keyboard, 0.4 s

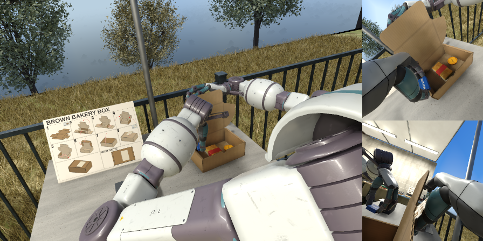R 42 497 1002, -66 56 -49, -57 -81 -16, 119, tips 21 -14 152, 30 129 154, 6 130 154. L 26 581 812, 0 100 -1, 13 -1 -99, 44, tips 21 -24 153, 30 -89 155, 6 -89 154. Base. Camera 722, -5 49 87, 99 10 0

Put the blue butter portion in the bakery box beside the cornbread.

L> d13 f21 w41 q14 x15
